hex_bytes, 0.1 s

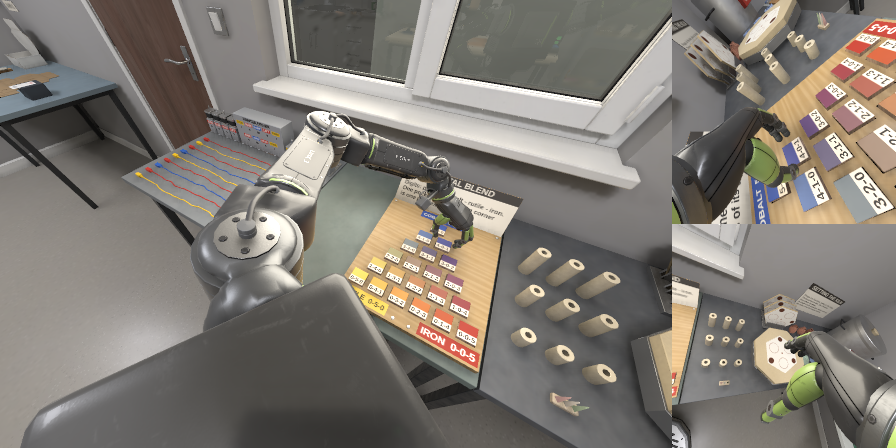R 444 119 -12, 0 100 0, 89 0 46, 96, tips 15 -12 123, 21 106 124, 4 106 125, -13 107 122, -28 104 102. L 325 544 419, 2 100 0, -84 2 55, 44, tips 14 -17 124, 24 -76 125, 6 -76 125, -10 -43 56, -22 -42 51. Base. Head 63 49. Camera 597, 0 75 66, 100 0 0

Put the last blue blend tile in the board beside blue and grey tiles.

8008008008008008000008008008008008008008008008008008008008008008007E883C6FB8038058FB5D78008378008007C68008007C780080080981D7FF80280E800800800800800
